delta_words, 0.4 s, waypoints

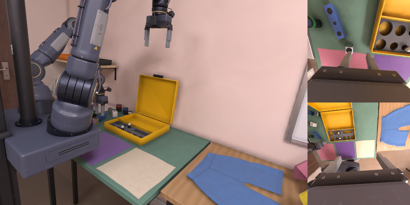R 11 -35 877, 0 100 0, 80 0 -60, 110. L -321 409 1113, 1 100 0, 82 0 -58, 46. Base. Camera 502, 2 27 96, 100 -8 0

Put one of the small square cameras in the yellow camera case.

R away 1 L left 32 down 42 away 18 ccw 1 B500500500
